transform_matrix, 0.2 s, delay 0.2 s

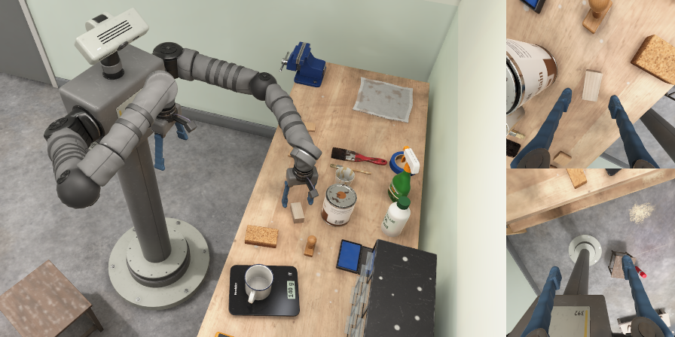R 327 -94 324, 0 0 -100, 16 -99 0, 124. L 673 139 66, 0 0 -100, -75 -66 0, 78. Camera 1019 -750 1344, -33 55 -76, 84 55 3
right matrix: 0.988 0.158 -0.001 0.327 0.158 -0.988 0.002 -0.094 -0.001 -0.002 -1.000 0.324; gripper: 0.124
left matrix: 0.665 -0.747 0.001 0.673 -0.747 -0.665 -0.004 0.139 0.004 0.001 -1.000 0.066; gripper: 0.078

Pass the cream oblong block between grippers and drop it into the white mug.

right matrix: 0.988 0.158 -0.001 0.327 0.158 -0.988 0.002 -0.094 0.000 -0.002 -1.000 0.324
left matrix: 0.665 -0.747 0.002 0.672 -0.747 -0.665 -0.004 0.138 0.004 0.001 -1.000 0.027
